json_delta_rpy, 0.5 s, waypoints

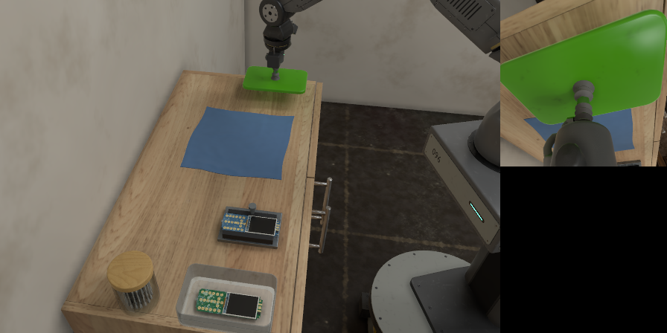R 456 -433 56, 0 0 -100, -91 42 0, 0. Base. Camera 699 586 720, -12 -71 -69, -99 17 0

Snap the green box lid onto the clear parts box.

{"arm": {"position": {"x": 58.9, "y": 170.7, "z": 64.7}, "rotation": {"roll": -30.3, "pitch": -14.7, "yaw": 4.1}}, "base": {"forward": -0.2, "left": 0.0, "turn_left": 0.0}}
